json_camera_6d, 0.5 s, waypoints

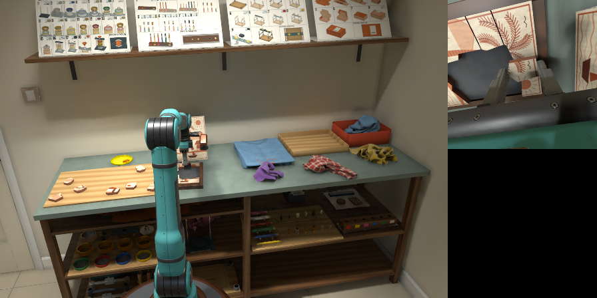R -207 62 1915, 2 91 42, -9 -41 91, 47. Base. Camera 905, -3 -91 -42
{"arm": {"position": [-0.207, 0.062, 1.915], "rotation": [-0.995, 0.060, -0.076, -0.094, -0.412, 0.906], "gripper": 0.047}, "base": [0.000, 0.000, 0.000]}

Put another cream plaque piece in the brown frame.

{"arm": {"position": [-0.196, 0.065, 1.918], "rotation": [-0.998, 0.053, -0.042, -0.061, -0.413, 0.909], "gripper": 0.041}, "base": [0.000, 0.000, 0.000]}
